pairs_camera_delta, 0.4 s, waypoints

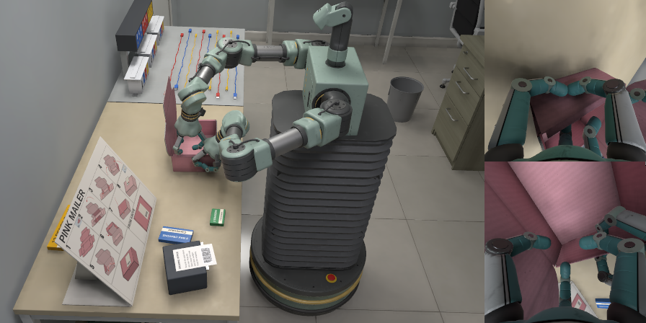R -209 -50 1655, -18 70 69, 51 67 -54, 48, tips 0 -32 133, 27 16 133, -28 16 133. L -153 17 1659, -56 61 57, -70 2 -71, 9, tips 0 12 128, 7 -1 126, -17 -8 131. Base. Camera 1105, 3 -77 -64

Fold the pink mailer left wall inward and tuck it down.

R: position x=-2 y=+17 z=+13 rotation rx=+0.0 ry=-0.3 rz=-0.2 grip=-1 thumb thumb_x=+0 thumb_y=+0 thumb_z=+0 index index_x=+1 index_y=+0 index_z=+0 middle middle_x=+0 middle_y=+0 middle_z=+0 | L: position x=+0 y=+8 z=+5 rotation rx=-0.1 ry=+0.1 rz=-0.3 grip=-9 thumb thumb_x=-1 thumb_y=-3 thumb_z=-1 index index_x=-8 index_y=-11 index_z=+0 middle middle_x=+20 middle_y=+16 middle_z=-24 | base forward=+0 left=+0 turn_left=+0.0
